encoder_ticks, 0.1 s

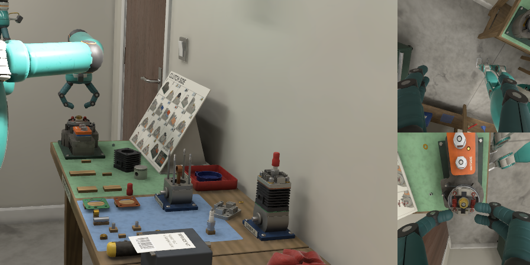R joints 98 12 -67 65 86 -95 -87, 463 106 140, 1 -1 -100, -94 35 -1, 35, tips 0 -27 130, 12 25 131, -12 26 131. L joints 20 124 2 111 -53 91 -65, 308 407 304, 0 0 -100, 0 -100 0, 126, tips 0 75 145, 12 -74 147, -12 -74 147. Torso joints 486. Base. Camera -516 -1712 544, 63 75 -22, 77 -63 6
3167,2187,1282,2789,3030,968,1055,35,0,-27,130,12,25,131,-12,26,131,2277,3458,2067,3316,1440,3082,1303,126,0,75,145,12,-74,147,-12,-74,147,486,0,0,2048

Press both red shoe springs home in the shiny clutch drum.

3195,2198,1311,2835,3054,928,1102,47,0,-34,132,12,35,136,-12,35,136,2276,3457,2066,3317,1440,3082,1303,126,0,75,145,12,-74,147,-12,-74,147,486,0,0,2048
